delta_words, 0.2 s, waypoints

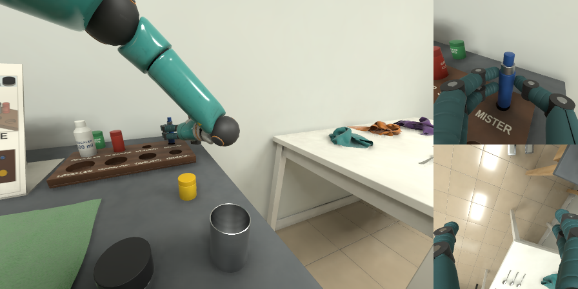R 341 -132 -34, 0 100 0, -70 0 72, 126, tips 0 -75 146, 12 74 147, -12 74 147. L -151 151 548, -72 16 67, 67 -4 74, 18, tips 0 19 145, 12 -16 147, -12 -16 146. Base. Head 46 21. Camera 1079, 0 35 94, 100 0 0

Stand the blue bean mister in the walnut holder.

R right 0 L down 3 tipaway 0 close 15t500496498i500504499m500503499 B500500500
